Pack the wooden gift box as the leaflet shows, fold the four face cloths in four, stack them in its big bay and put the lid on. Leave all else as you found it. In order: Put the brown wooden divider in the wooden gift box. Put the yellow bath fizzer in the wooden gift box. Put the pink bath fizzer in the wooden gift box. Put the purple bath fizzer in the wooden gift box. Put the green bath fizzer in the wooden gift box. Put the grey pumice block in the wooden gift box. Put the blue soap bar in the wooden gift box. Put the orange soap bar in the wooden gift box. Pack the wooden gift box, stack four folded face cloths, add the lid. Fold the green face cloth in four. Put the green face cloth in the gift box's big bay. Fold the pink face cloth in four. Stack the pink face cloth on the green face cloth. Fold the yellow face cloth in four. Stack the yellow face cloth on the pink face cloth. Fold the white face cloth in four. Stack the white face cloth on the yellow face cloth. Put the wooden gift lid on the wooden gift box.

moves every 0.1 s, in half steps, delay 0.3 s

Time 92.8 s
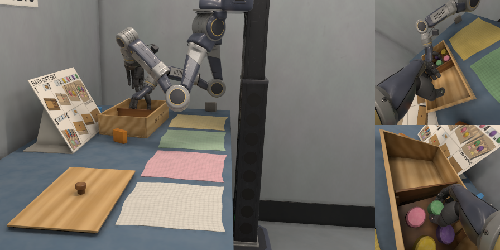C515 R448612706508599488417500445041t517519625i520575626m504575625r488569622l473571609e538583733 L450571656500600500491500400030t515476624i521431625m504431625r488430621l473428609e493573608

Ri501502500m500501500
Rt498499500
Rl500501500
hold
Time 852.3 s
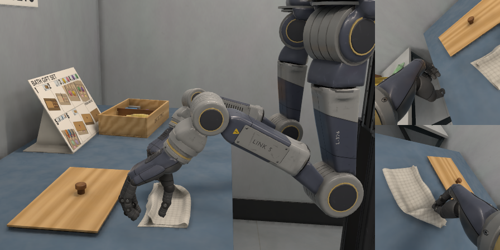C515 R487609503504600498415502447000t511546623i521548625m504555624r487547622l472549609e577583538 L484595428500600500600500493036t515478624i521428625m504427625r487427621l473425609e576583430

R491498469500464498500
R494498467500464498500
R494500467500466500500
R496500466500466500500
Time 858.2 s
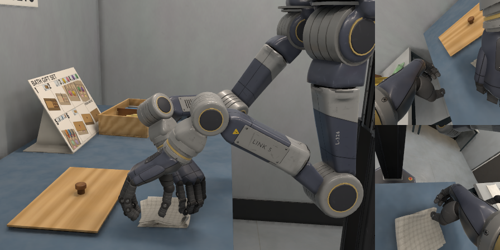C515 R504608463497600509568508427025t515527624i521567625m504567625r487567622l472570609e533566532 L484595428500600501600500493036t515478624i521428625m504427625r487427621l473425609e576583430

R484484529493532496500t500497500
R484488529495534497500
R484494531494534499500e527516525
R483500533494534499500
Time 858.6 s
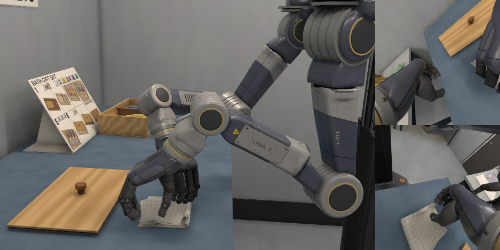C515 R501603467502600504551503414033t515523624i521571626m504571626r487571622l472573609e537569536 L484595428500600501600500493036t515478624i521428625m504427625r487427621l473425609e576583430

R485504535496534499500
R483506535496534501500
R483506535496534501500
R485504533496532499500
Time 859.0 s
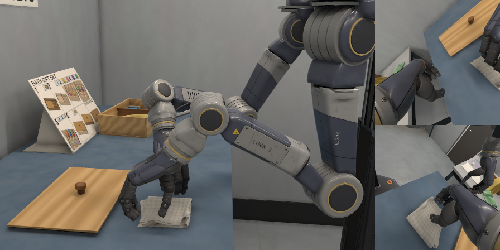C515 R497601474505600499527498404037t515521624i521573626m504574626r487573622l472576609e543572541 L484595428500600501600500493036t515478624i521428625m504427625r487427621l473425609e576583430

R489504528496526499500
R491504520498518500500
R495502511500510500500
hold
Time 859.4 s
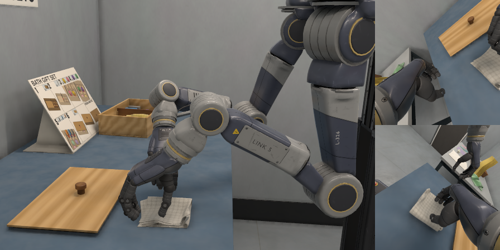C515 R493602481504600494501494400037t515521624i521573626m504574626r487573622l472576609e551576544 L484595428500600501600500493036t515478624i521428625m504427625r487427621l473425609e576583430

hold
R502502499
hold
hold
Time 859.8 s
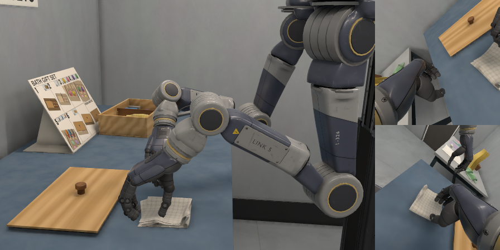C515 R491602484504600493492493401037t515521624i521573626m504574626r487573622l472576609e554577544 L484595428500600500600500493036t515478624i521428625m504427625r487427621l473425609e576583430

R503508503
R503516503
R503522505
R504528507
R504530507
R504528507
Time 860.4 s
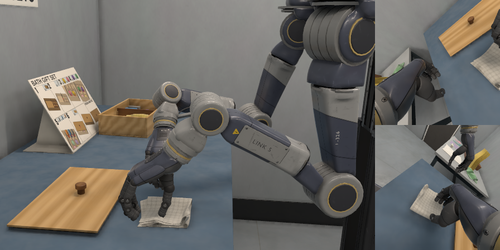C515 R492604484504600493493493401037t515521624i521573626m504574626r487573622l472576609e554578544 L484595428500600500600500493036t515478624i521428625m504427625r487427621l473425609e576583430

R503524505
R502520500
R502518500
R502518500
